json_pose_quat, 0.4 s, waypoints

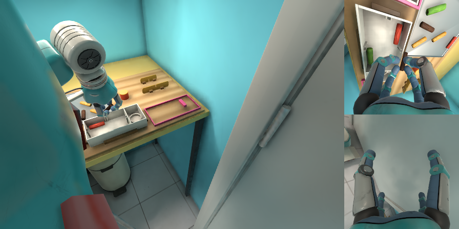R 189 -365 689, 73 16 -66, 38 -91 20, 126, tips 0 -73 123, 72 0 123, 0 72 123, -72 0 123. L 196 466 933, 10 34 -93, -77 62 14, 16, tips 0 14 123, 15 0 123, 0 -15 123, -16 0 123. Base. Head 52 43. Camera 127 64 1236, 45 57 -68, 78 -62 0
{"right": {"position": [0.189, -0.365, 0.689], "rotation": [0.010, 0.886, 0.217, 0.409], "gripper": 0.126, "thumb": [0.000, -0.073, 0.123], "index": [0.072, 0.000, 0.123], "middle": [0.000, 0.072, 0.123], "ring": [-0.072, 0.000, 0.123]}, "left": {"position": [0.196, 0.466, 0.933], "rotation": [0.121, -0.415, 0.892, 0.134], "gripper": 0.016, "thumb": [0.000, 0.014, 0.123], "index": [0.015, 0.000, 0.123], "middle": [0.000, -0.015, 0.123], "ring": [-0.016, 0.000, 0.123]}, "base": [0.000, 0.000, 0.000], "head": [0.899, 0.752]}

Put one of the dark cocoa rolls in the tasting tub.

{"right": {"position": [0.188, -0.364, 0.689], "rotation": [0.006, 0.885, 0.216, 0.412]}, "left": {"position": [0.199, 0.456, 0.923], "rotation": [0.120, -0.413, 0.893, 0.134], "gripper": 0.010, "middle": [0.000, -0.009, 0.121], "ring": [-0.009, 0.000, 0.120]}, "head": [0.897, 0.750]}
